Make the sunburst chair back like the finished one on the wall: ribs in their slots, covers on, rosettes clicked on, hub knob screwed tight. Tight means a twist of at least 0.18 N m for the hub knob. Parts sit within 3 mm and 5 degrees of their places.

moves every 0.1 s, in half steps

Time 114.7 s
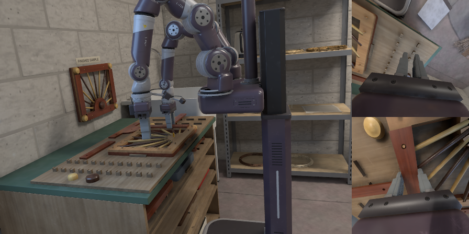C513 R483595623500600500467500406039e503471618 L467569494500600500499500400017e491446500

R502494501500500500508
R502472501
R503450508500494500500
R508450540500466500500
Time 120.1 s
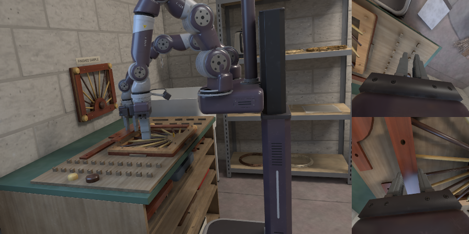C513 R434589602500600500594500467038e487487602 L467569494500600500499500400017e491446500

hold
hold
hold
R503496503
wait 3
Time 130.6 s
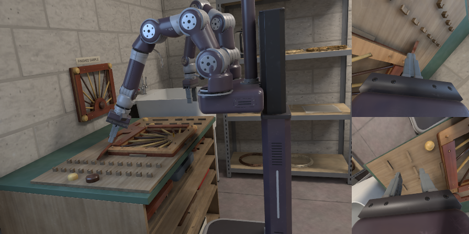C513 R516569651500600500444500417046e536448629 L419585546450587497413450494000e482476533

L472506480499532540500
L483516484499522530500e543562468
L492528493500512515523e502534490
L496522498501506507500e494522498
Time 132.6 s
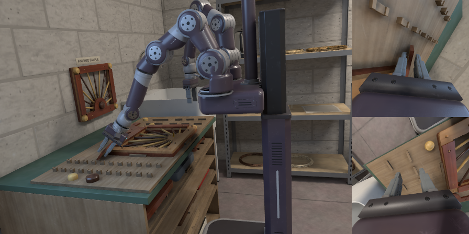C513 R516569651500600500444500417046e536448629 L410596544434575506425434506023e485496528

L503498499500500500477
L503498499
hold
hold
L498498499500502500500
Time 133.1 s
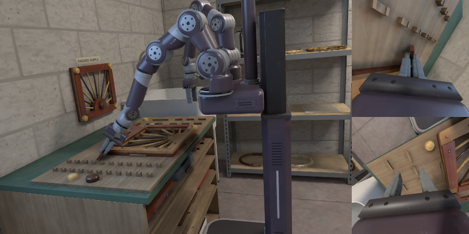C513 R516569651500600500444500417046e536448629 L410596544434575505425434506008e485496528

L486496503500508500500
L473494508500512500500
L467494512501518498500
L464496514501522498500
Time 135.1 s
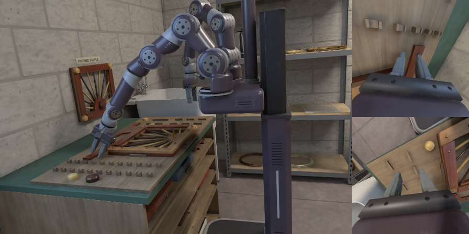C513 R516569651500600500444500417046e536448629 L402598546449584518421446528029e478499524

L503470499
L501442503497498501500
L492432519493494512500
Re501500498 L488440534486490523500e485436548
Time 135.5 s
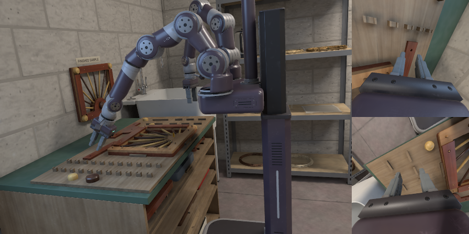C513 R516569651500600500444500417046e535448629 L401588548445582515422443528029e477488527

L492462525489492517500e499468534
Re500502500 Le512504507
Re499500502 Le519516495
hold
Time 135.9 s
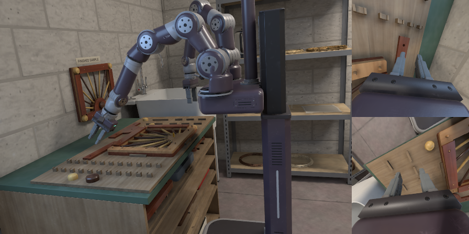C513 R516569651500600500444500417046e536448629 L400584551439579509426439528029e479486531

hold
hold
hold
hold
hold
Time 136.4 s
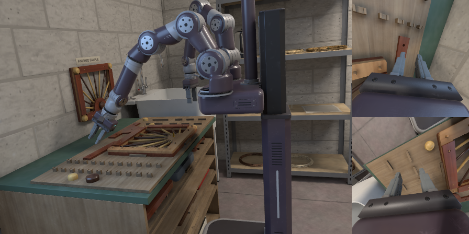C513 R516569651500600500444500417046e536448629 L400584551439579509426439528029e479486531

L501498503500500500522
L501500509497502490500
L501502513495504481500
L501502518496504479500
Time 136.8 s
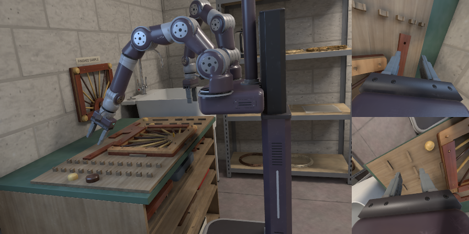C513 R516569651500600500444500417046e536448629 L400584554447584508421447531051e472481534

L501500518496504477500
L500498515496504479500e464484520
L505498515495504476500
L506500522494506472500
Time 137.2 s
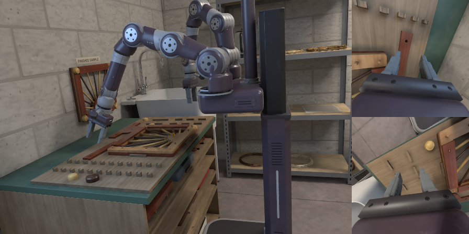C513 R516569651500600500444500417046e535448630 L399584556459591504415460534051e465477537

L510510534495508459500
L510520549495510444500
L511528543496510446500
L509532521498506469500
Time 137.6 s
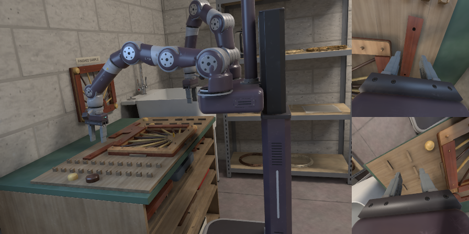C513 R516569651500600500444500417046e535448630 L401590565495600502409494541051e460493541

L505526504
L503512499501500498500
hold
hold
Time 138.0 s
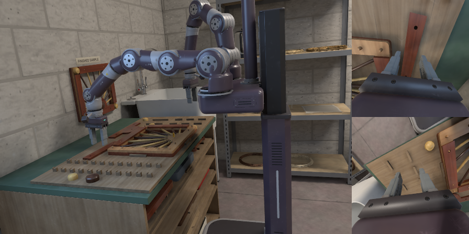C513 R516569651500600500444500417046e535448630 L402592565497600502409497541051e459500541

hold
hold
hold
L501518498
L498536499
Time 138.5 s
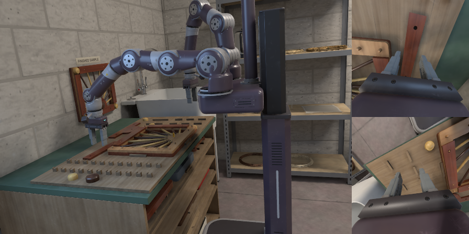C513 R516569651500600500444500417046e535448630 L401594565497600502409497541051e459502541

L498542499
L499536497
L501520498
L501504498500500500460
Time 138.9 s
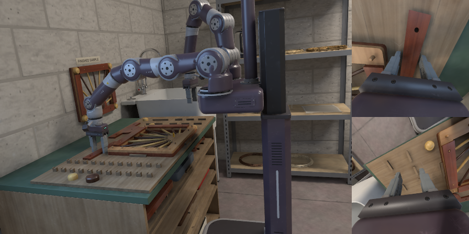C513 R516569651500600500444500417046e535448630 L401602565497600501409497541051e458510541

L503498499500500500460
L503498499499500502460
hold
L503494499
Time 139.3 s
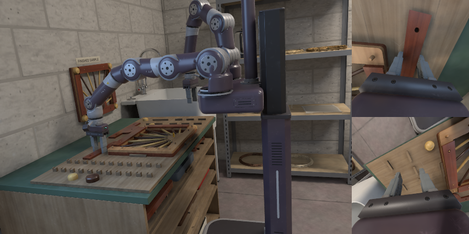C513 R516569651500600500444500417046e535448630 L401602565497600501409497541039e458509542

L501470498
L505440498500496500500
L529426488501476498500
L557430476501452498500
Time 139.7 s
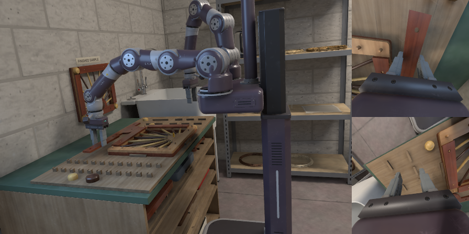C513 R516569651500600500444500417046e535448630 L403592564497600501406496534039e459496541

L583456465500430500500
L602484457501414498500
L609496454501408498500
L609500454499408497500
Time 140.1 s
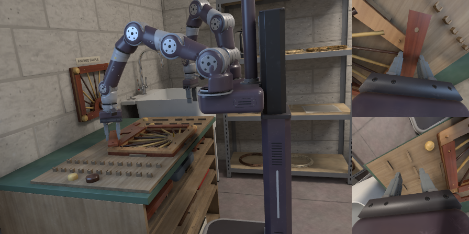C513 R516569651500600500444500417046e535448630 L424586556495600500404495473039e467474539

L608500453500408496500
L604498456502412496500
L591498462501424498500
L578500467499434497500
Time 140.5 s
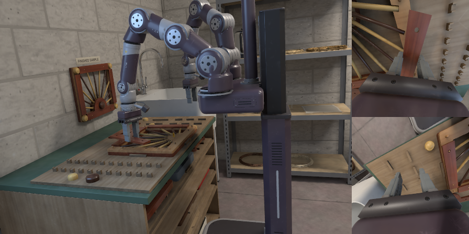C513 R516569651500600500444500417046e535448630 L446586547497600498440496420039e473464537

L562504476499448497500
L546510482500462500500
L526514489500478500500
L510514496
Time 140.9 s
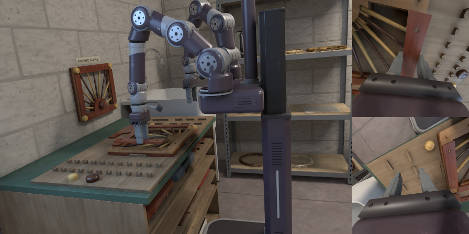C513 R516569651500600500444500417046e535448630 L456588543498600497466496406039e474463537

L505510498
hold
L501498498
hold
hold
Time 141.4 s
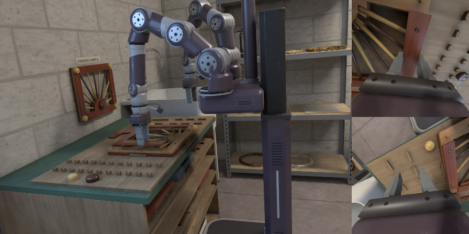C513 R516569651500600500444500417046e535448630 L456589543499600496467496406039e473464538

L500510500500498500500
L498522499
L501526498
L503522499502500501500
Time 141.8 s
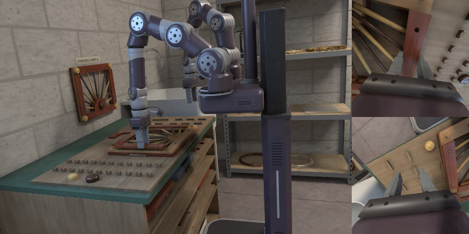C513 R516569651500600500444500417046e535448630 L456593543499600496467496406039e471468538

L503512499
hold
L501500498
hold
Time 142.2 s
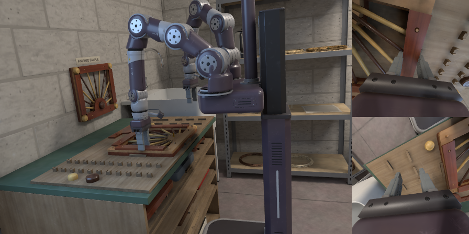C513 R516569651500600500444500417046e535448630 L456595543499600497468497405039e471469539

hold
hold
hold
hold
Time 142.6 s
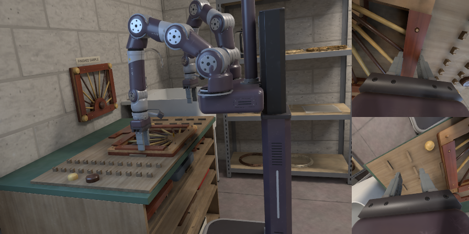C513 R516569651500600500444500417046e535448630 L456595543499600497468497405039e471469539

L501498498500500500510
R500498494500500500504 L499492497500500500508
R491498468 L499470497
R482498439 L505448493499498502500
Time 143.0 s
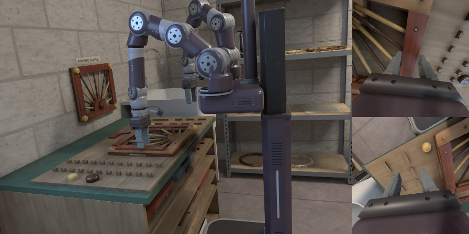C513 R515569647501600500444501417050e535448628 L456591543499600497468497405047e472467538

R477496417 L522434472502490501500
R475496408 L541430448503480499500
R480496423 L553438429503474499500
R485498446499502502500 L558448422503470499500
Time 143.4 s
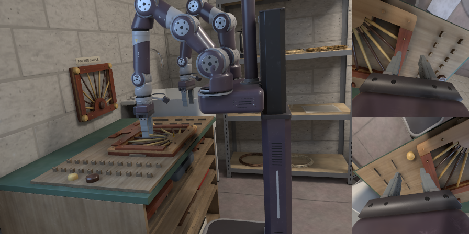C513 R510568629501600501444501417050e531446618 L465577530499600499483499401047e480453528

R492498473 L555456428501472498500
L548462440501478498500e546464450
L536470454501482498500
L526480467501488498500
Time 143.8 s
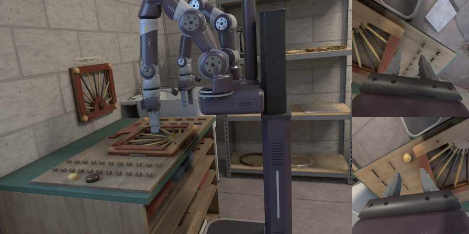C513 R509568627500600500443500418050e532446616 L474569519500600500499500400047e490444517

L514490482
L504496495498498499500
hold
L503500499500500500500
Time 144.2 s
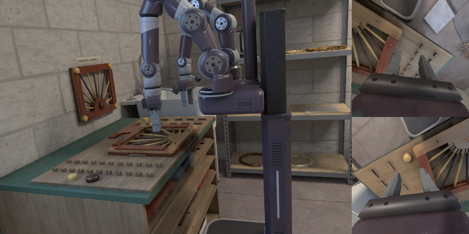C513 R509568628500600500444500417050e532446616 L475568518500600500500500400047e491443516

R503500499
hold
L500498500 B499500500
B491500500
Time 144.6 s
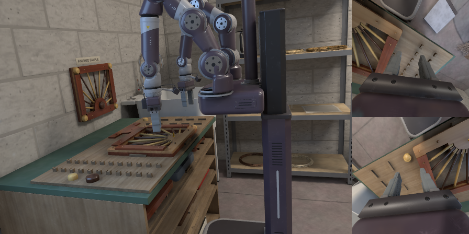C513 R509569627500600500444500417050e532446616 L475569518500600500500500400047e491443516

B477501500
B468501500
B471501500
B483501500
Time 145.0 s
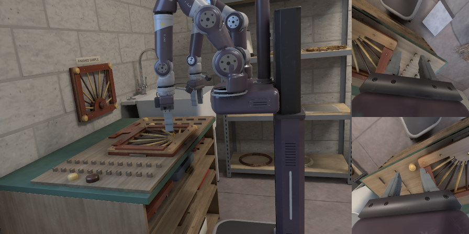C513 R523568623499600501443500417050e543446612 L489568513499600500500500400047e503443512

B495500502
B500498508
B500497517
B498496525
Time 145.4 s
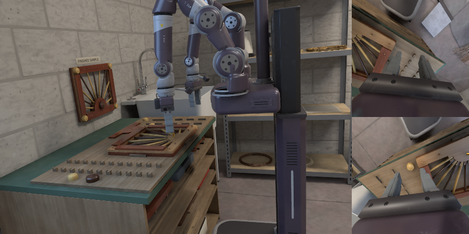C513 R518569622500600500447500415050e542446611 L488569511500600500504500400047e505443510

B496494532
B495492540
B495491547
B494490553
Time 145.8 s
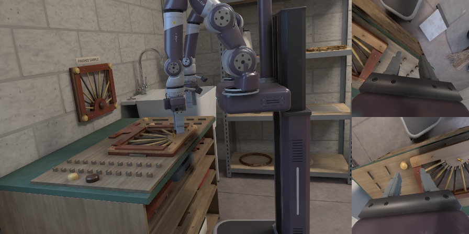C513 R513568617500600500458500409050e538446610 L498569503500600500517500401047e513443505

B494489558
B493488563
B492487569
B492486574
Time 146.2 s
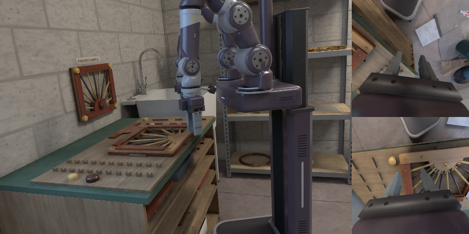C513 R504568608500600500477500403050e531446606 L513569493500600500537500407047e526443498

B492486576
B492486577
B492485580
B491484580
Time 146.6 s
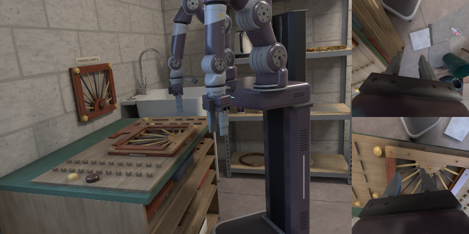C513 R497568595500600500502500400050e523446600 L533569486500600500558500419047e544443494

B491484581
B492485581
B492485579
B492485577
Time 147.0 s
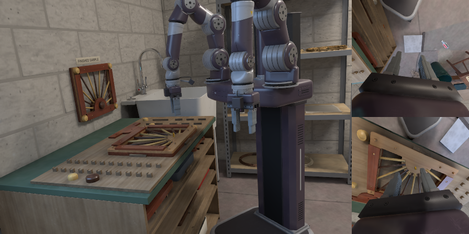C513 R493568581500600500526500404050e517446592 L554569484500600500576500436047e564443494

B492486574
B492488569
B493488565
B493488560
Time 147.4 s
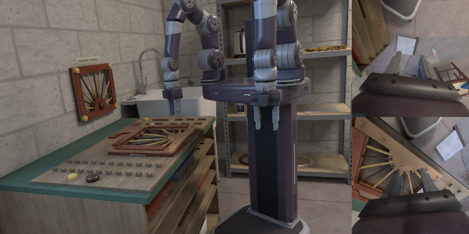C513 R492568568500600500546500411050e513446583 L573569486500600500588500453047e581443499

B494490554
B495491549
B496492542
B496494534
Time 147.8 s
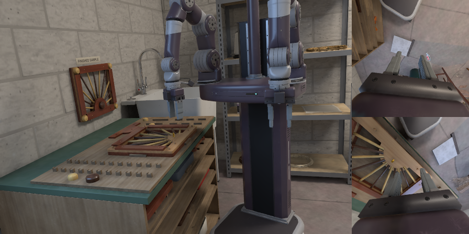C513 R493568559500600500558500419050e512446577 L585568490500600500594500466047e591443504

B497495527
B498497519
B498498511
hold
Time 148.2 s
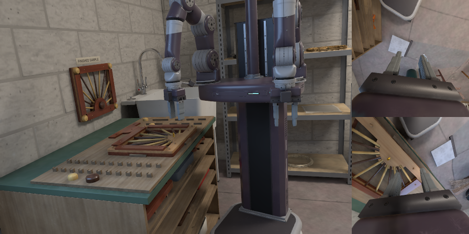C513 R494568556500600500562500422050e512446574 L589569492500600500596500471047e595443506

hold
hold
hold
R487502527500516500500
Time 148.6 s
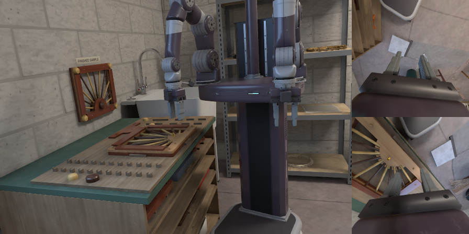C513 R494568557500600500561500421050e512446575 L589569491500600500596500471047e595443506

R470506557500534500500
R454510581500550500500
R445512598500560500500
R441512608502566501500
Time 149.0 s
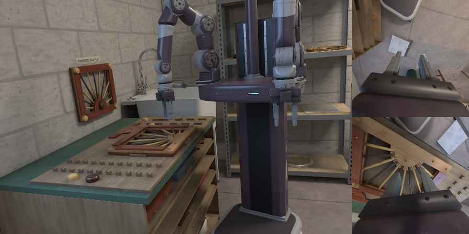C513 R483571575501600499525499403050e504448583 L589569492500600500596500471047e595443506

R441512608502568501500
R441514608502566501500
R440514610504566502500
R440512610504566502500
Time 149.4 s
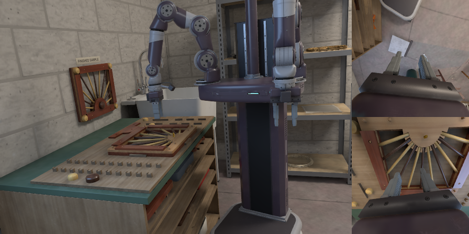C513 R469574598501600499476499403050e494451597 L589568492500600500596500471047e595443506

R440512610504568502500
R438514609504568502500
R441514608504566502500
R440512610502566501500
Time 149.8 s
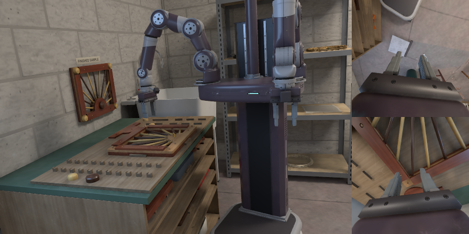C513 R456577622500600499431499427050e487457611 L589568492500600500596500471047e595443506

R440512610502568501500
R438512609504568500500
R438514609504568500500
R441514608502566501500
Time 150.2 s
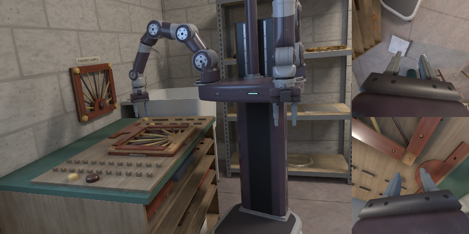C513 R442581646501600499404501471050e480467625 L589568492500600500596500471047e595443506

R441512608502566501500
R442512606504566502500
R441514603504566502500
R449522589502558501500
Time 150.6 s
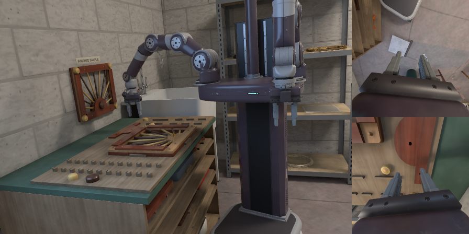C513 R428584669501600499402501520050e474482637 L589568492500600500596500471047e596443506

R460532572501546503500
R476538542503526503500
R493536517504510502500
R498520504
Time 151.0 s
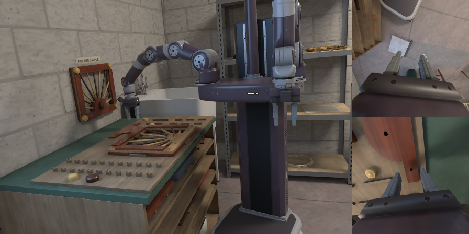C513 R424592676501600500407501536050e472497643 L589568492500600500596500471047e596443506

R500506500
R501500498
hold
hold
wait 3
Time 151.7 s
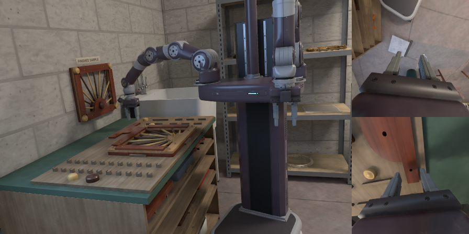C513 R424592676500600500407500536050e472498643 L589568492500600500596500471047e596443506

R502496496
hold
hold
R502498501
hold
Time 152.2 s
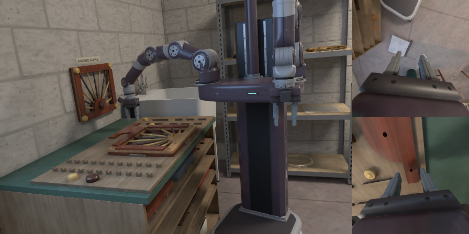C513 R424592676500600500407500536050e472498643 L589568492500600500596500471047e596443506

R499508497
R497528490
R496538490501500503500
R498540495
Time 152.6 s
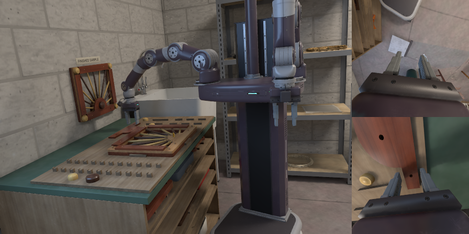C513 R423599675500600500407499536050e471502642 L589568492500600500596500471047e596443506

R501528498
hold
R501500498500500500460
R503498499500500500460
